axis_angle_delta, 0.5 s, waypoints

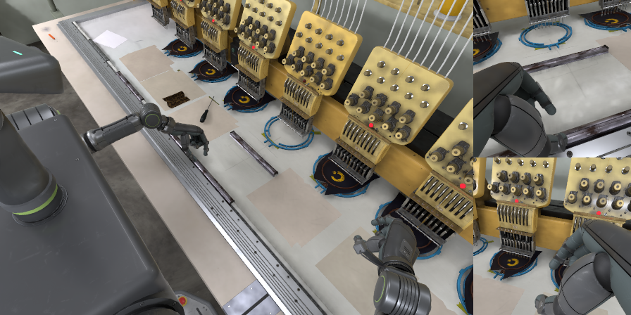R 620 -249 256, 21 54 -81, 97 0 26, 27, tips 18 24 148, 18 87 149, 7 52 89, -12 48 79, -26 46 71. L 495 385 56, -1 -45 -89, -100 -1 2, 19, tips 18 -30 148, 18 -81 149, 8 -52 88, -12 -48 78, -26 -47 71. Camera 131 -336 975, 39 52 -76, 80 -60 0

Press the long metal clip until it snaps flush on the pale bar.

right position: 0.1 0.0 0.0; rotation: -0.47 -0.82 -0.34 0.6; gripper: 2.6; thumb: 0.0 0.1 0.0; index: 0.0 0.0 0.0; middle: 0.0 0.0 0.0; ring: 0.0 0.0 0.1; little: 0.0 0.0 0.0
left position: 0.9 -0.2 0.2; rotation: 0.72 -0.68 -0.09 6.9; gripper: 1.8; thumb: -0.1 0.0 0.0; index: 0.0 0.0 0.0; middle: 0.0 0.0 0.1; ring: 0.0 0.0 0.0; little: 0.0 0.0 0.0
